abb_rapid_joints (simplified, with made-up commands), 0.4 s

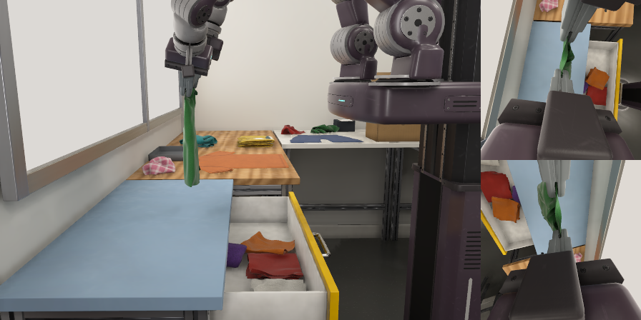R joints -16 8 35 84 -2 35 -79, 506 -65 1134, 29 7 -95, 95 10 30, 4. L joints -3 40 -7 109 -114 -46 37, 510 21 1120, 16 -67 -73, -98 0 -22, 3. Torso joints 812. Base. Camera 376 994 1136, 1 -98 -19, -100 -1 -1
T_ROB_R: MoveAbsJ [-16.1,8.4,34.7,84.3,-1.7,34.9,-79.1], v10, fine, tool0;
T_ROB_R: g_MoveTo 3.9;
T_ROB_L: MoveAbsJ [-2.7,39.6,-7.4,109.3,-114.2,-46.3,36.7], v10, fine, tool0;
T_ROB_L: g_MoveTo 2.7;
Set_torso [812.1];
Set_base [0.0,0.0,0.0];

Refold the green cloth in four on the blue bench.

T_ROB_R: MoveAbsJ [-14.1,15.7,34.5,78.4,-2.5,31.6,-79.2], v150, fine, tool0;
T_ROB_R: g_MoveTo 4.2;
T_ROB_L: MoveAbsJ [-3.6,46.7,-7.6,100.8,-114.2,-44.9,37.6], v150, fine, tool0;
T_ROB_L: g_MoveTo 3.3;
Set_base [-0.1,-0.1,0.0];
